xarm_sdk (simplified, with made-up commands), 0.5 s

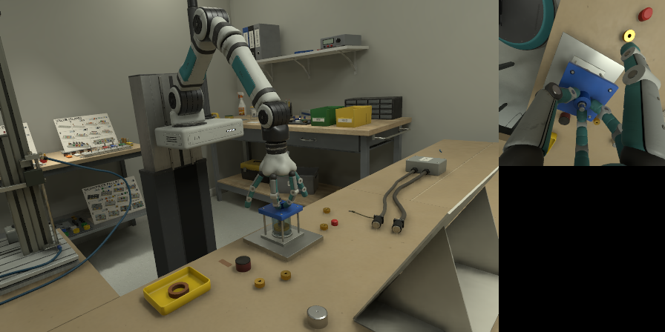R 610 -116 127, 0 0 -100, 85 -52 0, 23, tips 0 -19 146, 91 -30 145, 11 16 147, -12 16 146, -89 -29 145. Camera 1165 -801 465, -68 70 -25, 73 68 -8
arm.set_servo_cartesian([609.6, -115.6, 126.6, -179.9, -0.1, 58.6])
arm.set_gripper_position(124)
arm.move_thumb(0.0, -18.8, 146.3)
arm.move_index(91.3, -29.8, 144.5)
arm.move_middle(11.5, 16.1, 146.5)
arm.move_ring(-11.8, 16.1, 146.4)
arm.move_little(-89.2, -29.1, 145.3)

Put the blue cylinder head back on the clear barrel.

arm.set_servo_cartesian([609.9, -115.4, 115.9, -180.0, -0.2, 58.6])
arm.set_gripper_position(148)
arm.move_thumb(0.0, -21.4, 146.8)
arm.move_index(90.9, -29.8, 144.7)
arm.move_middle(13.3, 18.3, 146.9)
arm.move_ring(-12.6, 18.3, 146.6)
arm.move_little(-88.8, -28.9, 145.4)
